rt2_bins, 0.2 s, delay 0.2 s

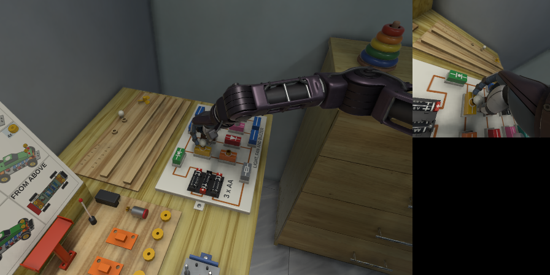R 509 -562 70, 0 0 -100, 52 -85 0, 2, tips 1 29 104, 25 50 105, 6 38 58, -9 35 51, -18 34 46. Base. Camera 626 -81 568, -18 -69 -70, -97 24 2

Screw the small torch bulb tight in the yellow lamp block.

0 128 128 128 128 128 128 255 129 127 128 128 128 128 128 128 128 128 128 128 128 128 128 128 128 128
